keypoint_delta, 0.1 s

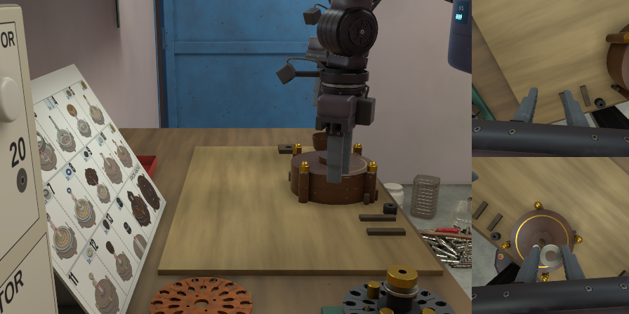R 174 191 976, -18 97 -18, -70 0 72, 33. L 156 252 746, 0 100 0, 43 0 90, 38. Base. Camera 1214, 0 29 96, 100 0 0

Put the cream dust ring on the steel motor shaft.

R506502479495499504506500493 L500500499 B500500500
